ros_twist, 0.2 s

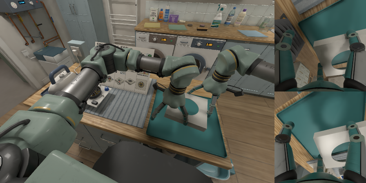R 568 -152 129, 1 -1 -100, -66 75 -1, 142, tips 0 -82 147, 71 41 147, -72 41 146. L 431 4 129, 0 0 -100, 98 20 0, 142, tips 0 83 147, 71 -41 147, -71 -41 146. Base. Head 22 45. Camera 103 30 568, 65 27 -71, 38 -93 0

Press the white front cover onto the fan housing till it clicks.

right_twist: {linear: {x: 0.012, y: 0.179, z: 0.001}, angular: {x: -0.01, y: -0.02, z: -0.25}}
right_gripper: {position: 0.142}
right_thumb: {thumb_x: 0.000, thumb_y: 0.000, thumb_z: 0.000}
right_index: {index_x: 0.000, index_y: 0.000, index_z: 0.000}
right_middle: {middle_x: 0.000, middle_y: 0.000, middle_z: 0.000}
left_twist: {linear: {x: 0.041, y: 0.212, z: -0.003}, angular: {x: 0.00, y: 0.02, z: -0.25}}
left_gripper: {position: 0.142}
left_thumb: {thumb_x: 0.000, thumb_y: 0.000, thumb_z: 0.000}
left_index: {index_x: 0.000, index_y: 0.000, index_z: 0.000}
left_middle: {middle_x: 0.000, middle_y: 0.000, middle_z: 0.000}
cmd_vel: {linear: {x: 0.000, y: 0.000}, angular: {z: 0.00}}
head: {pan: 0.00, tilt: 0.00}
